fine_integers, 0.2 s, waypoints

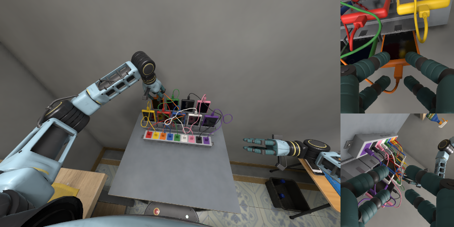R 410 -309 148, 10 97 -21, -59 22 78, 20, tips 18 -18 131, 19 18 131, -19 18 131, -19 -18 131. L 601 145 228, 34 -6 -94, 16 99 0, 18, tips 19 17 131, 19 -17 131, -19 -17 131, -19 17 131. Base. Camera 132 9 623, 66 8 -75, 13 -99 0
41011,-30937,14842,-5808,20555,16109,2023,1840,-1819,13110,1857,1824,13111,-1857,1828,13118,-1857,-1822,13097,60099,14493,22773,2241,27817,-405,1819,1907,1749,13071,1857,-1690,13114,-1857,-1708,13100,-1857,1712,13110,0,0,0

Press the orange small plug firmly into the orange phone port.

41015,-30949,14835,-5807,20556,16112,2016,1839,-1820,13108,1857,1820,13106,-1857,1838,13087,-1857,-1842,13115,60153,14549,22825,2245,27799,-407,1836,1901,1679,13078,1857,-1703,13129,-1857,-1704,13132,-1857,1704,13110,1,1,0
